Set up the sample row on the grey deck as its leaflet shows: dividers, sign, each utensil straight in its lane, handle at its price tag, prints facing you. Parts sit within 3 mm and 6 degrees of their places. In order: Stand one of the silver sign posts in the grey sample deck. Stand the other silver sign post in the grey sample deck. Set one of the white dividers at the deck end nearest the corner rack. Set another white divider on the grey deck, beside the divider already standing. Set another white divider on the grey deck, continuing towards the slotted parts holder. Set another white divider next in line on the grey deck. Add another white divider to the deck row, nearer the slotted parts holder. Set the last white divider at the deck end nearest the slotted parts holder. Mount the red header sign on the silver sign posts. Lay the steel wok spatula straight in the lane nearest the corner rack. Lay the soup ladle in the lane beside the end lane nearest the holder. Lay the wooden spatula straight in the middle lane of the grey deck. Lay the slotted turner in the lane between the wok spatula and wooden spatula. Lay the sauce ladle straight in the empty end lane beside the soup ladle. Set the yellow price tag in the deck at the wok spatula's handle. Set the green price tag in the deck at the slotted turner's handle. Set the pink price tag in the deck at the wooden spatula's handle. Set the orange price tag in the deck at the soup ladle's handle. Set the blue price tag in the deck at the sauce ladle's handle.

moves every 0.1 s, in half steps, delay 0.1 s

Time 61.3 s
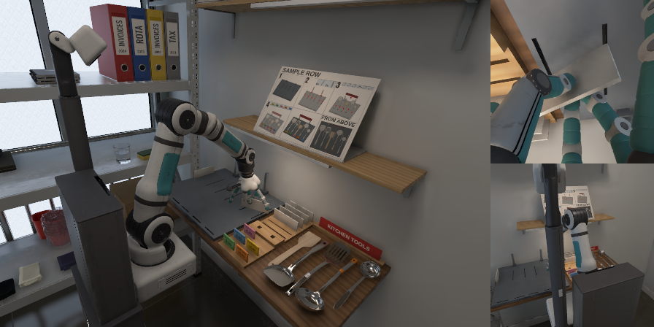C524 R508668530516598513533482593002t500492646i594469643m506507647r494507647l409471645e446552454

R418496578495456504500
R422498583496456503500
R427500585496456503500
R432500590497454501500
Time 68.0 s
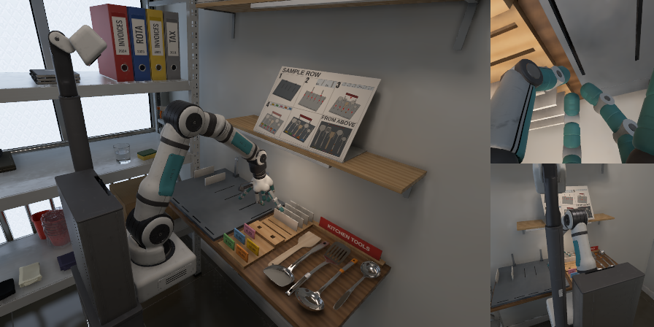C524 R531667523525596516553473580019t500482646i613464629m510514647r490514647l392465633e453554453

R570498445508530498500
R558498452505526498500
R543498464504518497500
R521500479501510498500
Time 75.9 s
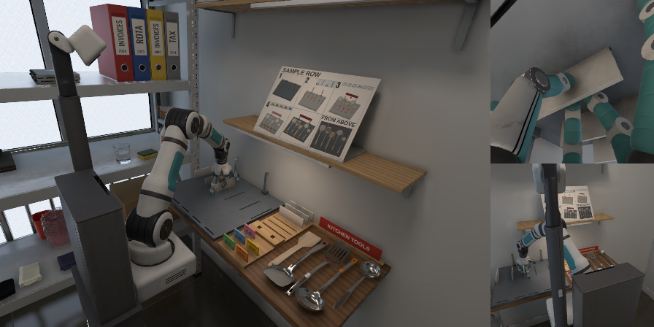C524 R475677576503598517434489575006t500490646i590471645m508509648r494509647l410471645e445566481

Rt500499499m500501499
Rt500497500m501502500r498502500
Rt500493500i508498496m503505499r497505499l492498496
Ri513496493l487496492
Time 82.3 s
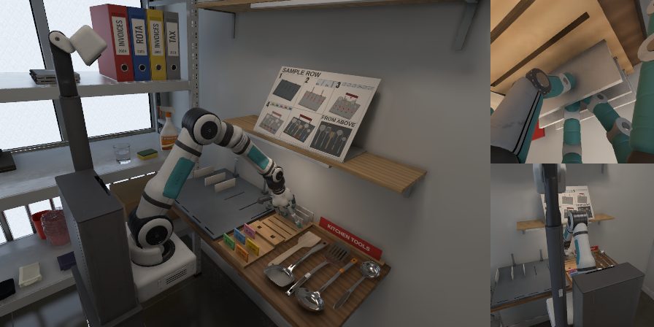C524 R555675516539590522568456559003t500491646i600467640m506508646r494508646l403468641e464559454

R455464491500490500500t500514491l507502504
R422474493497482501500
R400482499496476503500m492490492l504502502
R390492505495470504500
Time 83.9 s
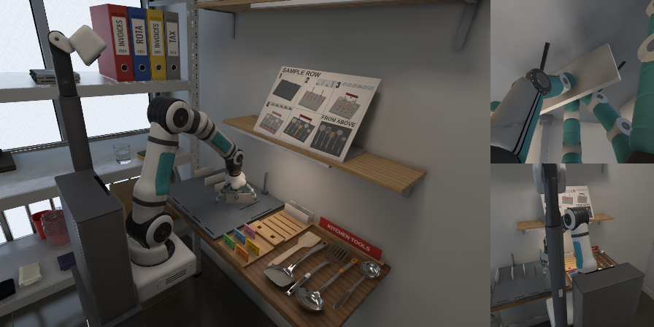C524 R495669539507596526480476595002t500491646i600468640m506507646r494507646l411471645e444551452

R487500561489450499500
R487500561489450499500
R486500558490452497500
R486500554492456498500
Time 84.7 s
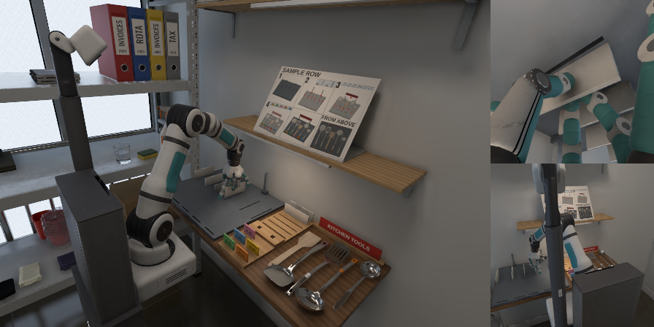C524 R489671560498599515435487575002t500491646i600468640m506507646r494507646l411471645e449561471

R499498497503500499500m493492494
hold
hold
R503502495501500494500
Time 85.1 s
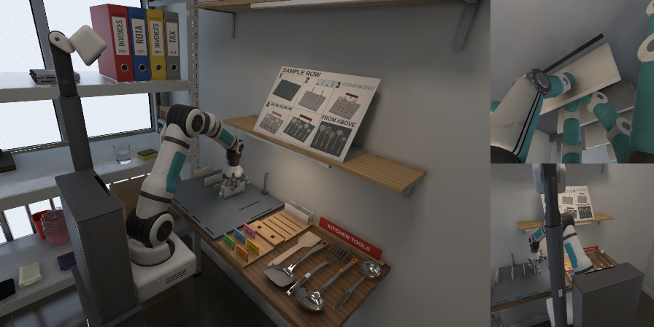C524 R489671560498599516435486575002t500491646i600468640m506507646r494507646l411471645e449560470

R505508491504500489500
R502512492503500490500
R501514494
R501516498497500501500
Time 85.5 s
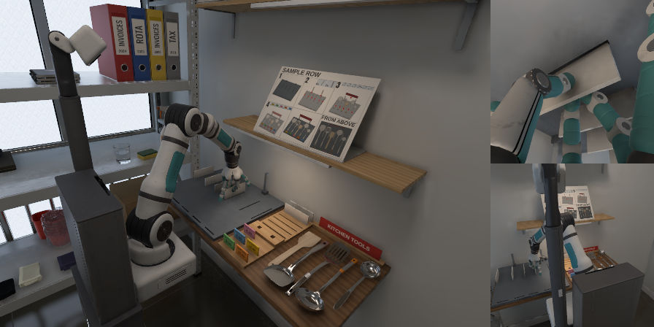C524 R489674560504598518434489575002t500491646i600468640m506507646r494507646l411471645e448560470

R501516498495500504500t500512493m494494496r508492494
R501510498t500504498m498498499r503497498
Rt500499500m500500499r499500500
Rm500500499
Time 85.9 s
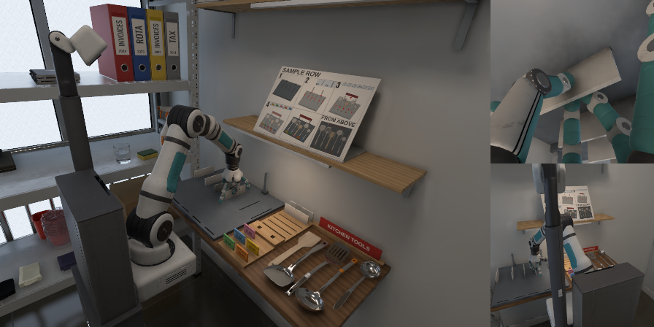C524 R490677560502599515434489575005t500490647i600468640m507508647r493508647l411471645e450561472

Rt500500499m500501499r500501499
Rt500500499m501501500r500501499
Rt500497500m502502500r499502500
Rt500494500i504499497m503504500r498504500l492497496
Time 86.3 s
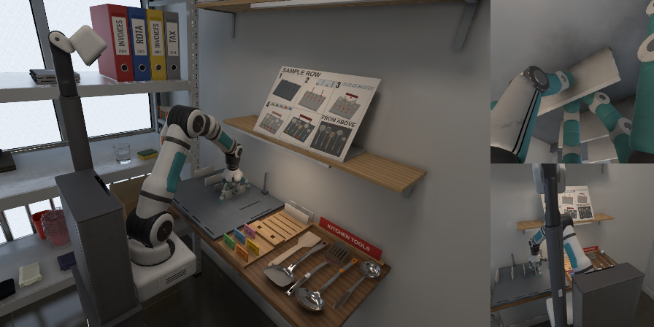C524 R490677560502599515434489575008t500488646i600468640m508509646r492509646l411471645e450561472

Ri506498495l487495492
Ri506498495l487496492
Ri508497494m500502501r499502501l487496491
Ri507497494
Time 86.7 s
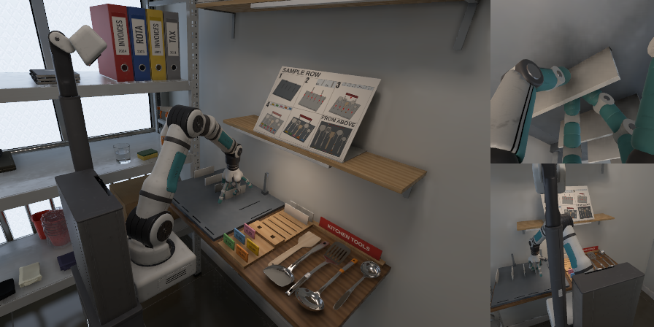C524 R490677560502599515434489575017t500483646i606466635m510512646r491513646l398467638e450561472

Ri505498495l493497494
Rl494498495
Ri502500498
R499494497i502500498
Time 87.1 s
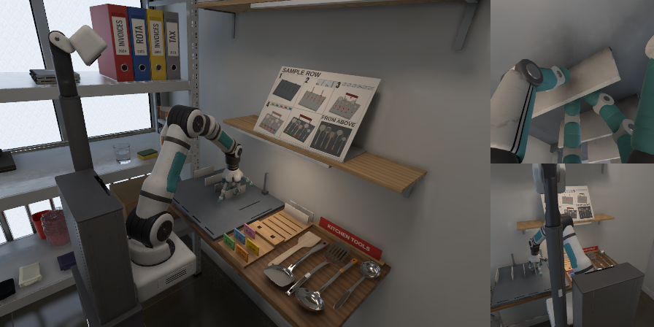C524 R490677560502599515434489575018t500483646i609464633m510514647r490513647l388464630e450561472

R495478493506500494500
R491460488511500488500
R491446483516504484500i502499498
R499446477518510485500i505498496
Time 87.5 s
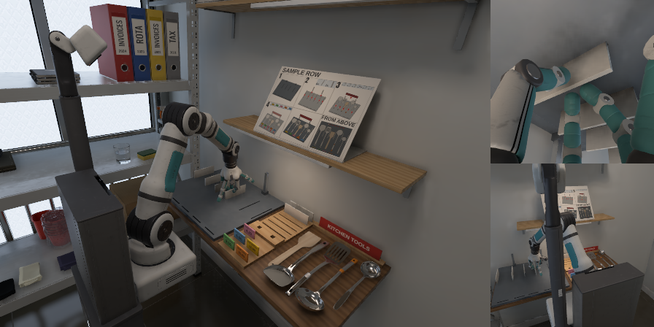C524 R489669558509597522435489575018t500483646i608465634m510514647r490513647l387463629e445556465

R521466462513526493500
R545490447509540505500
R557502443508548511500
R556502440508550511500
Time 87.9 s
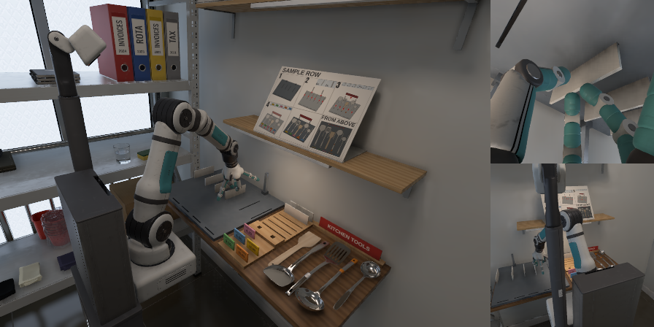C524 R497666548516595527456482588018t500483646i612463629m510514647r490513647l387463629e444553456

R555500439508550511500
R556500440508548511500
R559502444508548511500
R561502447508548511500
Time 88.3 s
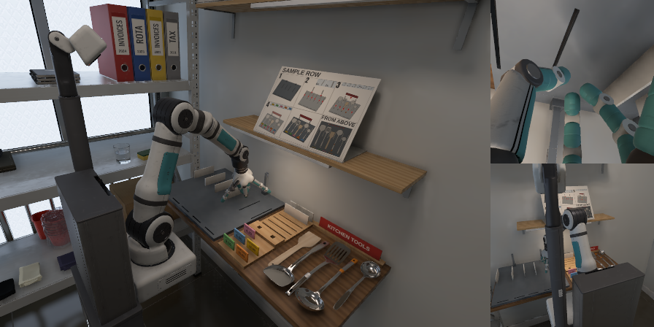C524 R509666536517595527493474596018t500483646i613463629m510514647r490513647l387463629e446552452

R565500454510546508500
R570500461511544504500
R577500469513540498500
R580502476515536494500
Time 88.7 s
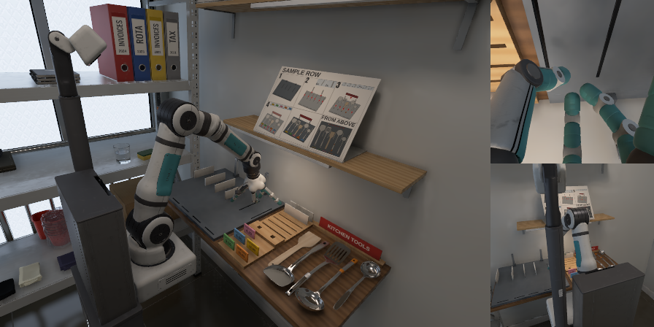C524 R525667528522593528526467591018t500483646i613463629m510514647r490513647l387463629e450552450

R581500481515536494500
R582500484513536493500
R581500486514534492500
R581502486516534493500
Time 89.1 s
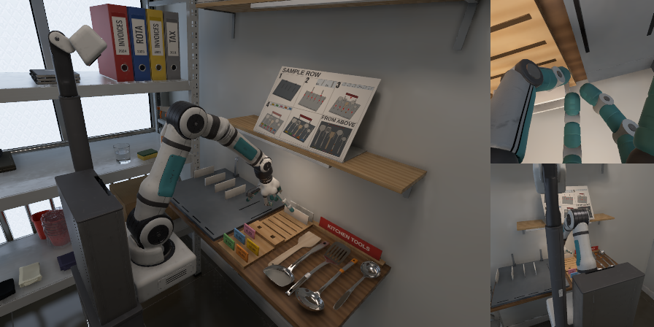C524 R541667525533590530544458579018t500483646i613463629m510514647r490513647l387463629e455554451

R581500486515536494500
R576500487515534494500
R561500488512526495500
R544498490507520495500
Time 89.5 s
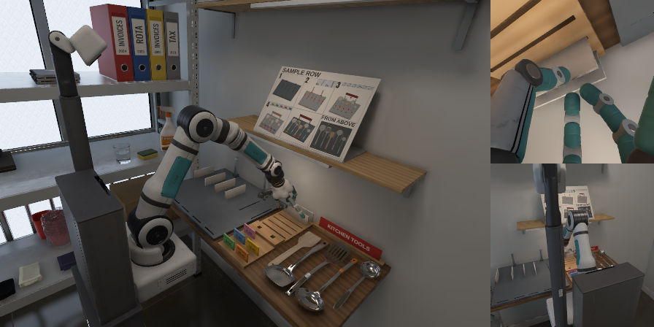C524 R558668523543585530560448560018t500483646i613463629m510514647r490513647l387463629e462557454

R524498493
hold
hold
hold
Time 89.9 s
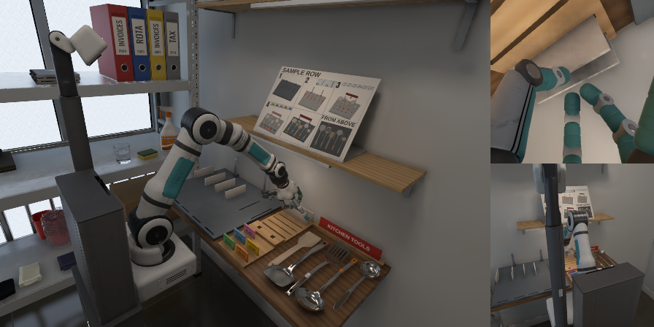C524 R563668522547584529563446556018t500483646i613463629m510514647r490513647l387463629e464559454

R500518500502500501500
R501536503
R503542502
R502534501
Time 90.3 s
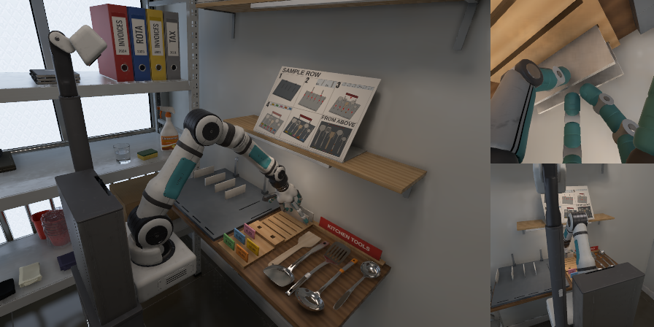C524 R563673523546584529563446555018t500483646i613463629m510514647r490513647l387463629e466560456

R500520500
hold
hold
Rt500501501m499498500r501498500
Rt500504501m497495500r503496500
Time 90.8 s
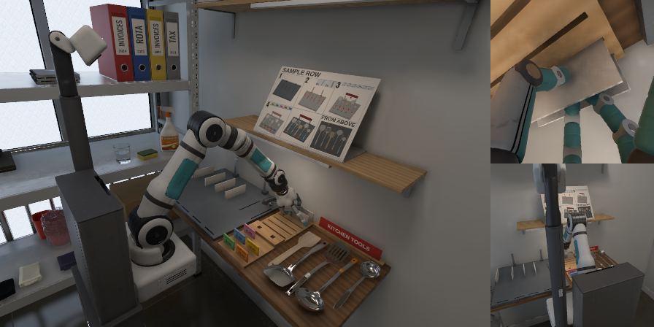C524 R563677523546584529563446555018t500483646i613463629m510514647r490513647l387463629e469562457

Rt500505500r503495500
Rt500506499m496495499r504495499
Rt500506499m496495499r504495499
Rt500501499m496495500r501499499
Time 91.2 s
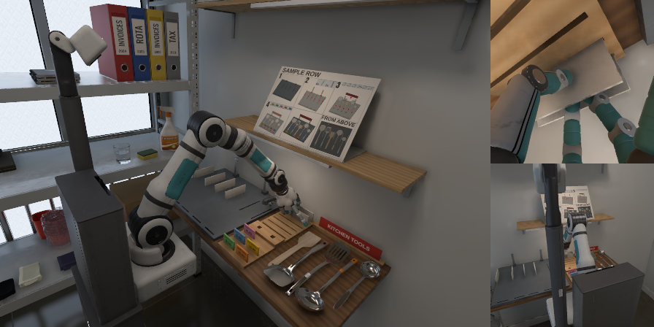C524 R563677523546584529563446555009t500487647i613463629m507509647r493510647l387463629e469562457

Rt500506496i499500501m496495496r504495496l501500501
Rt500512492i494502505m493491492r507490492l506502505
Rt500517489m491488489r510487490
Rt500516490i494502505l506502505
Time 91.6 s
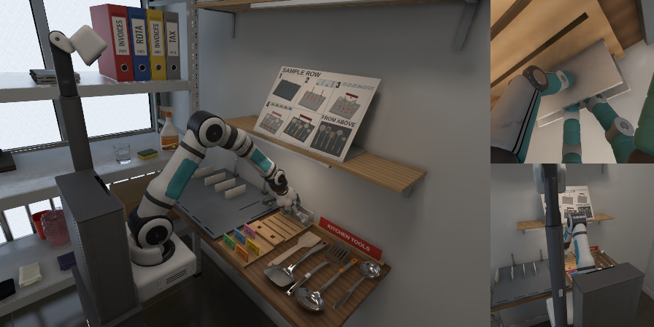C524 R563677523546584529563446555005t500489646i611464631m506507647r493508646l389464631e469562458

Rt500515491i494502505m491490491l506502505
Ri494502505r509489492l506502505
Ri494502504l506502504
R499494497i494502504l506502504
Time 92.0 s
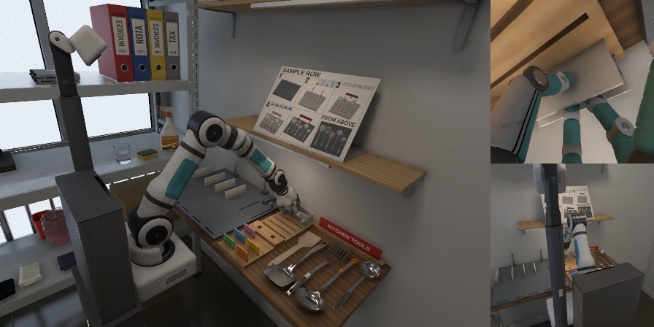C524 R563677523546584529564446555004t500489646i603466637m506507646r494508646l397466637e469562457

R494478494i494502504l507502504
R481460489i493502504r509489491l507502504
R449462476497490501500i494502503m492490492l507502504
R418474461495478502500
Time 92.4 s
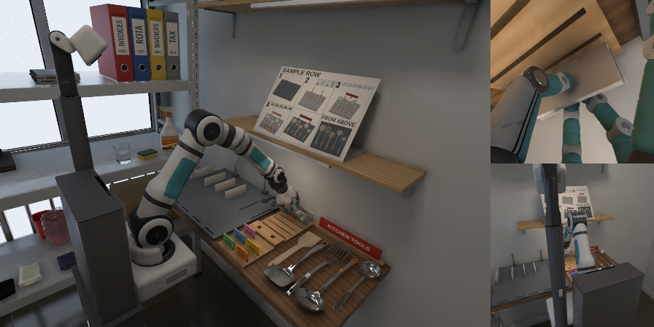C524 R561673522546584529563446555002t500490646i596469642m506506645r494506646l405469642e466560455

R400484454493468505500i496502502m492492494l504501502
R391492449492464507500
R387496448492462507500
R388496451492462507500
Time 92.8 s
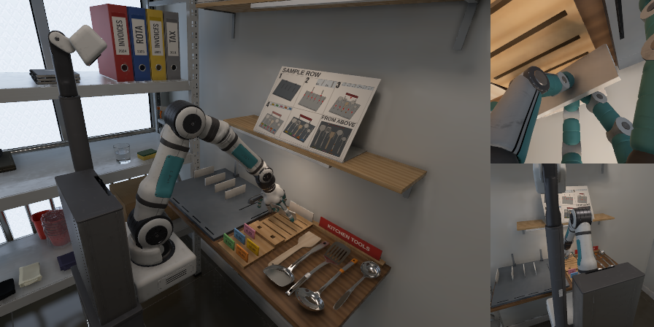C524 R538669512536587534549451572002t500490646i590471645m506506645r494506645l410470645e448550443

R397496468489460508500
R411498487489458508500
R439500507486452504500
R464500523484448500500
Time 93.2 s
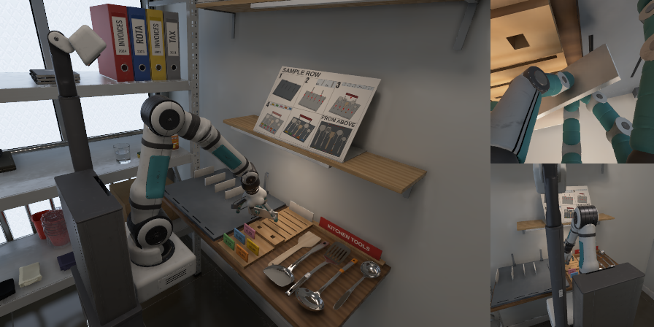C524 R517669507522591536527459587002t500490646i590471645m506506645r494506645l410470645e440548437

R481500538485446498500
R487500548485446498500i499500500m492493494
R490500554485446498500
R491500557485446498500
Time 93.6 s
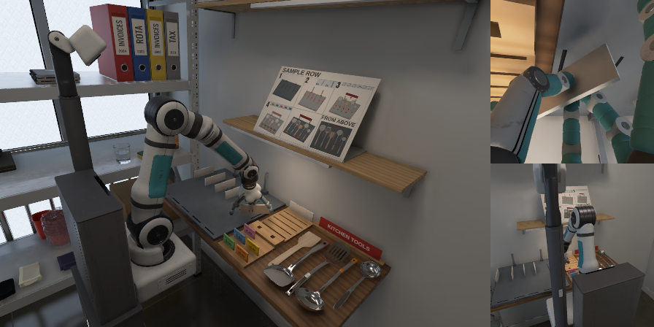C524 R513669514511594532494468595002t500490646i589471645m506506645r494506645l410470645e443549442

R491500557485448498500
R493500558486448497500
R492500555488448498500
R491502552488452498500t500515490m491494494
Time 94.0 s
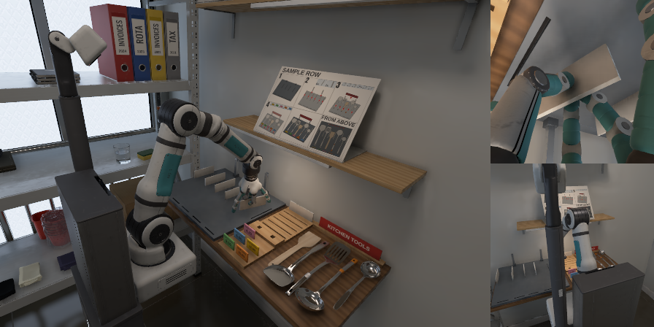C524 R510670529500598522451481585002t500490646i589471645m506506645r494506645l410470645e452554454

R488506546492468498500
R487508536498486499500
R492504518m492490492
R497500505
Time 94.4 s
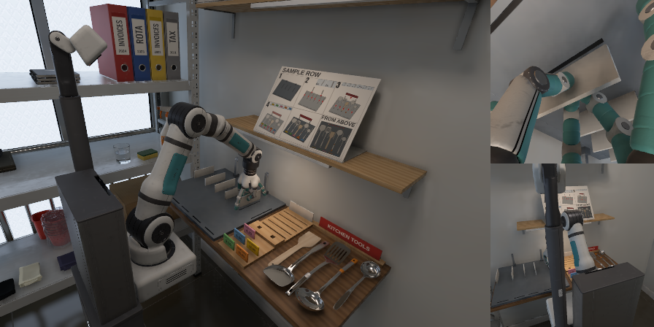C524 R508671538497599516435486575002t500490646i589471645m505506645r494506645l410470645e454557460

hold
R500498496500500500500
hold
R502500497m491491492
R503506495500502496500
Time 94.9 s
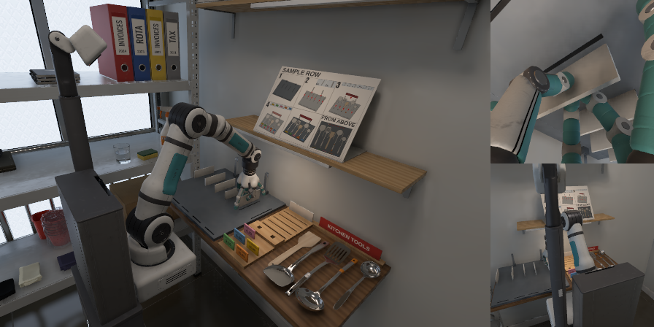C524 R508671538497599516435486575002t500490646i589471645m506505645r494506645l410470645e454557460

R502512492499502490500
R501514494499502493500
R500514496
R500516496497500501500
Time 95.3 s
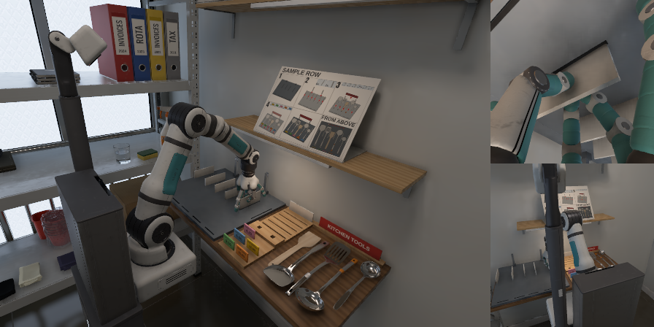C524 R509674538502599516436489576002t500490646i589471645m506505645r494506645l410470645e454557461

R501516498495500504500t500511493m493493494r506493494
R501510498t500504498m498497498r502498498
Rt500499500m501500500r500501500
Rm500501500
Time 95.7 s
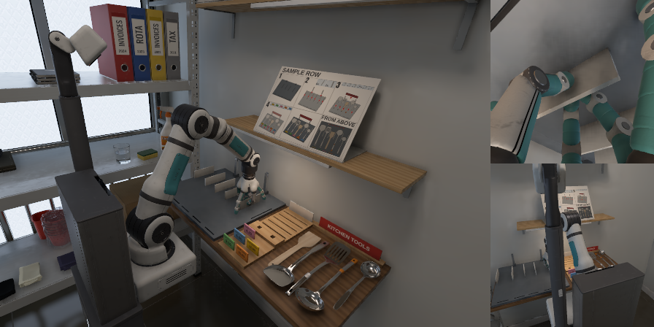C524 R509677538500599513436490576003t500489646i589471645m506506645r494507645l410470645e456559463

Rm500501500r500501500
Rt500500499m500501499
Rt500497500i502499499m502502500r498502500l499500499
Rt500496500m502503500r498503500
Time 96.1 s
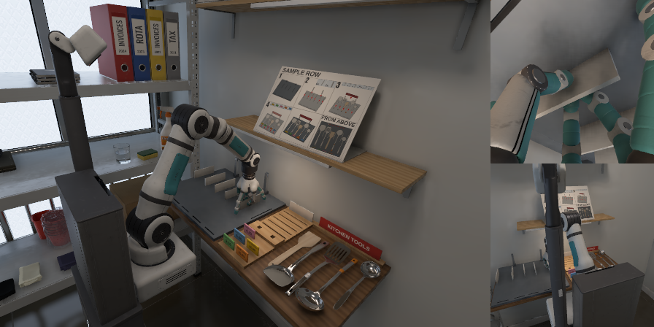C524 R509678537500599513436490576007t500487646i589471645m507507646r493508646l410471645e456559463

Ri504499498m502503500l496499498
Ri513496493m502504500r499503500l489496494
Ri516495490m501504501r499503501l487496492
Ri515495490l487496491
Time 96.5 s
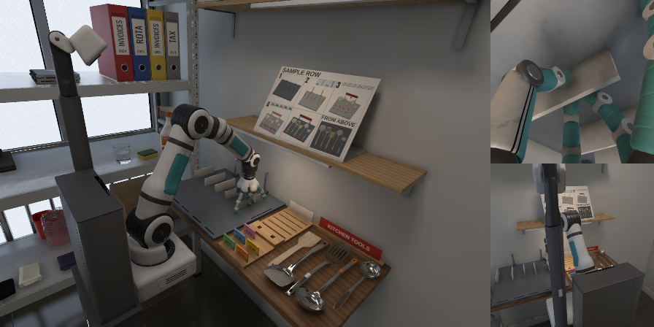C524 R509677537500599513436490576014t500484646i598468640m510511645r491511646l403468641e456559463

Ri510496492l489497491
Ri507498494r500501500l492497494
Rr500501500l495498496
R499494497l497499497
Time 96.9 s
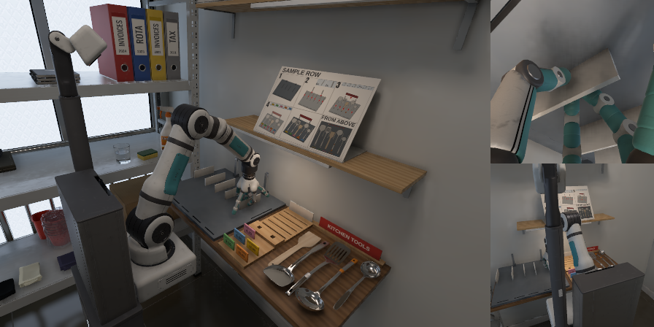C524 R509677537500599513436490576017t500484646i611464631m510513646r490513646l389464631e456559463

R495476493506500494500
R491456488512502486500
R492446482516506484500
R499450477518514485500
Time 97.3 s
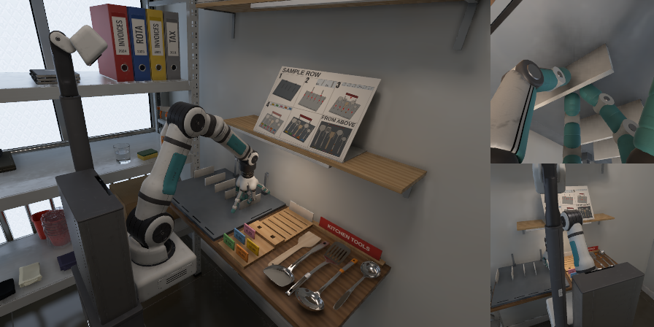C524 R508671536507598519436490576017t500484646i612464629m510513646r490513646l388463629e449554455

R517470470516530495500
R532490463514544508500
R543500460512552511500
R543500460512552511500
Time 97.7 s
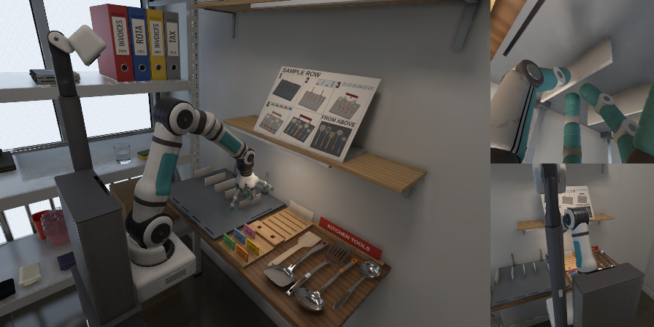C524 R512666530514595527457481588017t500484646i612464629m510513646r490513646l388463629e447551449

R540500461512552511500
R540500465514552512500
R543500471515552510500
R548500476513550510500
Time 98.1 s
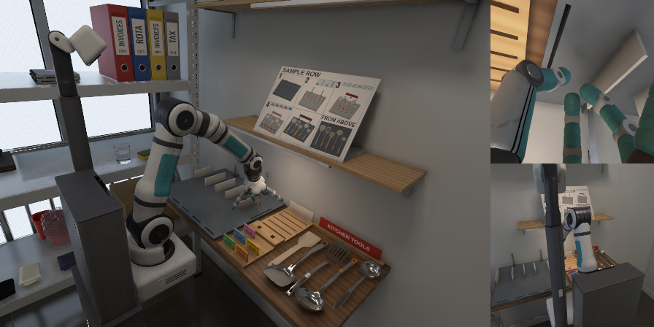C524 R522666523517594531496469595017t500484646i612464629m510513646r490513646l388463629e449551447

R562500484514546503500
R577500493518542496500
R585502504521540491500
R584502513519540490500
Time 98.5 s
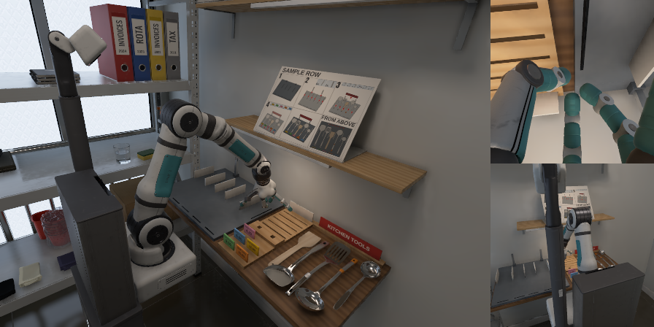C524 R534667521525591534525460588017t500484646i612464629m510513646r490513646l388463629e452552447

R584502517519538490500
R585500520519538490500
R585500520519538490500
R581500520519536490500
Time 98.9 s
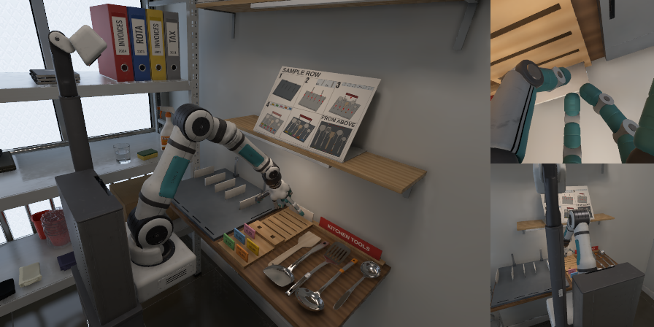C524 R556667525543583537548445568017t500484646i612464629m510513646r490513646l388463629e463558453

R567500515516530493500
R549500511512522495500
R524498506507512495500
R506496501
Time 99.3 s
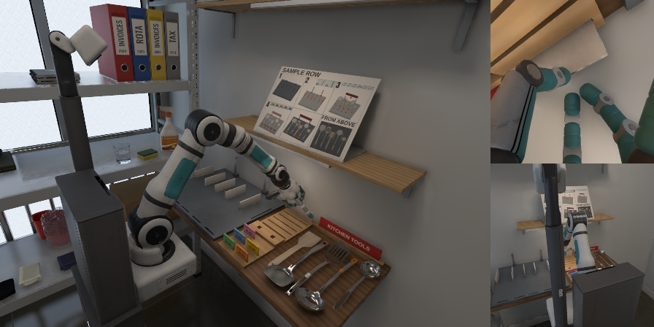C524 R569668528552577535558437552017t500484646i612464629m510513646r490513646l388463629e468561457

hold
hold
R503518499
R504536500
